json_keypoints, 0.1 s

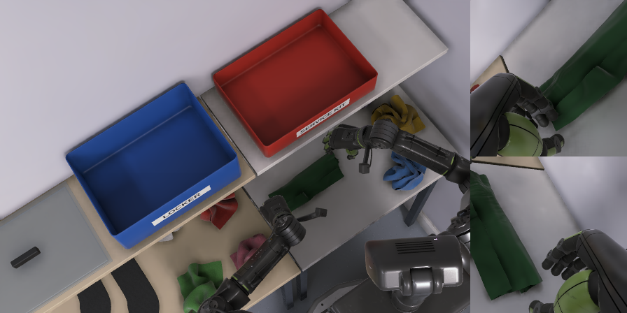R 483 -199 82, 1 0 -100, 82 57 0, 41, tips 15 19 125, 21 75 125, 4 75 125, -13 76 122, -28 78 109. L 442 47 25, 0 0 -100, -98 17 0, 17, tips 15 -31 124, 21 -63 125, 4 -62 125, -12 -63 122, -27 -65 109. Base. Camera -57 321 1932, 36 -13 -92, -55 -83 -10
{"right": {"points": [482.0, -198.3, 201.6, 457.7, -216.2, 81.5, 508.2, -181.5, 81.7], "thumb": [15.2, 18.5, 124.6], "index": [21.2, 74.7, 125.1], "middle": [3.9, 75.0, 125.3], "ring": [-12.6, 76.0, 122.0], "little": [-27.7, 77.7, 109.3]}, "left": {"points": [442.0, 46.9, 144.5, 423.7, 50.6, 24.5, 460.2, 44.1, 24.5], "thumb": [15.3, -30.7, 124.3], "index": [20.9, -63.1, 125.0], "middle": [4.2, -62.5, 125.3], "ring": [-12.4, -63.1, 121.6], "little": [-27.5, -65.1, 109.5]}, "base": [0.0, 0.0, 0.000]}

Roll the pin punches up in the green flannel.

{"right": {"points": [480.8, -196.3, 199.9, 465.6, -207.1, 79.8, 497.6, -186.5, 80.0], "thumb": [15.3, 32.0, 124.6], "index": [21.2, 63.4, 125.1], "middle": [3.9, 62.6, 125.3], "ring": [-12.6, 62.5, 122.0], "little": [-27.8, 65.3, 109.3]}, "left": {"points": [441.9, 46.4, 148.0, 426.7, 49.5, 28.0, 456.9, 44.2, 28.0], "thumb": [15.3, -34.6, 123.7], "index": [21.0, -61.9, 125.0], "middle": [4.2, -60.4, 125.3], "ring": [-12.4, -59.5, 121.6], "little": [-27.4, -61.7, 109.6]}, "base": [0.0, -0.1, 0.000]}
